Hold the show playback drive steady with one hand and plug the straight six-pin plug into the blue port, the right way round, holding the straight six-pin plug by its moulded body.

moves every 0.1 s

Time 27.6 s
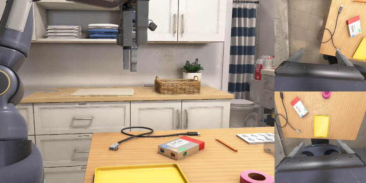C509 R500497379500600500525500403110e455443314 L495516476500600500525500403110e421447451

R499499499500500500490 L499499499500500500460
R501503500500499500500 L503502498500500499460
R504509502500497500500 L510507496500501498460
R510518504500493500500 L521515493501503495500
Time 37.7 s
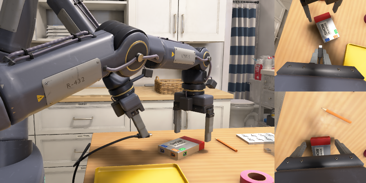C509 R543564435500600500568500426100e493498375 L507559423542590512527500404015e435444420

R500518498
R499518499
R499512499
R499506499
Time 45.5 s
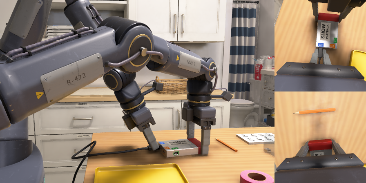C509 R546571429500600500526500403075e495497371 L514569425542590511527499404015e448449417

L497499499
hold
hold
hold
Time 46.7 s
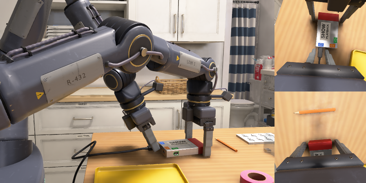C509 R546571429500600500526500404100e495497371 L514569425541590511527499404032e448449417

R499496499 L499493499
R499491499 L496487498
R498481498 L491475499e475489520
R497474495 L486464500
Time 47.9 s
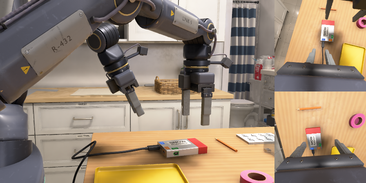C509 R541546419500600500526500404100e490475360 L503544426542590511527499404032e419442435

hold
hold
hold
hold
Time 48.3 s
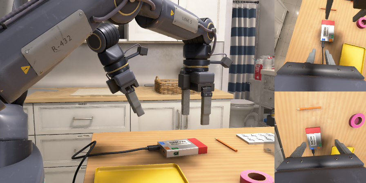C509 R541546419500600500526500404100e490476361 L503544426542590511527499404032e419442435

hold
hold
hold
hold
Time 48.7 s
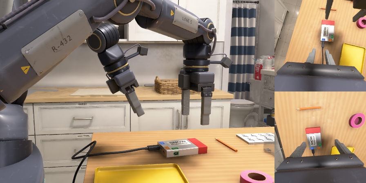C509 R541546419500600500526500404100e490476361 L503544426542590511527499404032e419442435

done
